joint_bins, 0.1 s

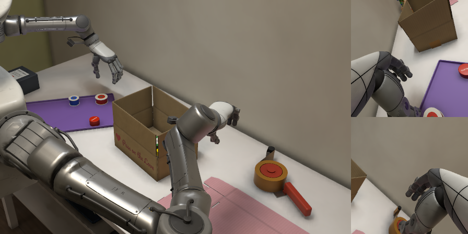R joints 28 81 -32 134 33 -45 57, 608 -292 273, 40 14 -91, 85 31 42, 54, tips 13 16 134, 25 85 135, 6 86 135, -12 87 131. L joints 51 75 -51 90 112 -59 -47, 647 404 136, 0 -1 -100, -44 90 -1, 68, tips 12 -9 134, 24 -93 136, 7 -93 135, -11 -94 131. Torso joints 725. Base. Camera -207 -1058 1046, 54 64 -55, 77 -64 1

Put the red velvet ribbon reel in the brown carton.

128 128 128 128 128 128 128 132 128 128 128 128 128 128 128 128 128 128 128 128 126 127 129 122 129 127 123 168 128 128 128 128 128 128 128 128 128 128 128 128 128 128 128 128
